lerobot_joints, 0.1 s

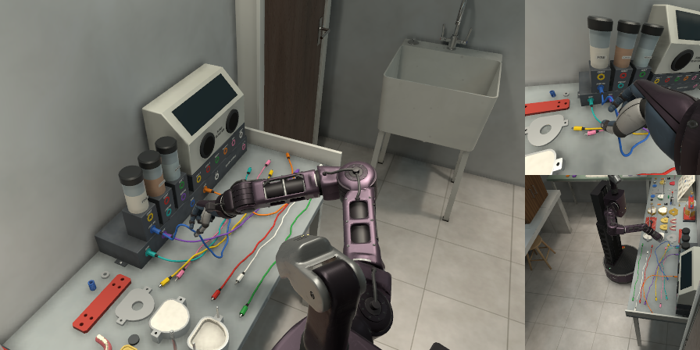R joints 114 60 -121 107 65 -37 94, 571 -200 184, 18 51 -84, 94 -34 0, 9, tips 12 24 104, 13 54 105, 5 37 63, -8 34 56, -18 33 50. Torso joints 665. Base. Camera -97 304 1012, 51 -60 -62, -76 -65 0
{"j1.pos": 113.9, "j2.pos": 59.9, "j3.pos": -121.3, "j4.pos": 107.0, "j5.pos": 64.5, "j6.pos": -37.4, "j7.pos": 93.7, "grip.pos": 12, "thumb_x.pos": 12.3, "thumb_y.pos": 23.8, "thumb_z.pos": 103.9, "index_x.pos": 12.9, "index_y.pos": 54.4, "index_z.pos": 105.0, "middle_x.pos": 5.3, "middle_y.pos": 37.1, "middle_z.pos": 62.6, "ring_x.pos": -8.0, "ring_y.pos": 34.0, "ring_z.pos": 55.6, "little_x.pos": -18.1, "little_y.pos": 32.5, "little_z.pos": 50.4, "t1.pos": 665.1, "forward.pos": 0.0, "left.pos": 0.0, "turn_left.pos": 0.0}

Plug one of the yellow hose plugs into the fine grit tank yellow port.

{"j1.pos": 114.7, "j2.pos": 59.0, "j3.pos": -122.4, "j4.pos": 106.8, "j5.pos": 67.9, "j6.pos": -34.0, "j7.pos": 89.9, "grip.pos": 13, "thumb_x.pos": 12.1, "thumb_y.pos": 23.1, "thumb_z.pos": 104.0, "index_x.pos": 12.6, "index_y.pos": 55.0, "index_z.pos": 105.1, "middle_x.pos": 5.2, "middle_y.pos": 37.1, "middle_z.pos": 62.7, "ring_x.pos": -8.0, "ring_y.pos": 34.0, "ring_z.pos": 55.1, "little_x.pos": -18.0, "little_y.pos": 32.5, "little_z.pos": 50.6, "t1.pos": 662.4, "forward.pos": 0.0, "left.pos": 0.0, "turn_left.pos": 0.0}
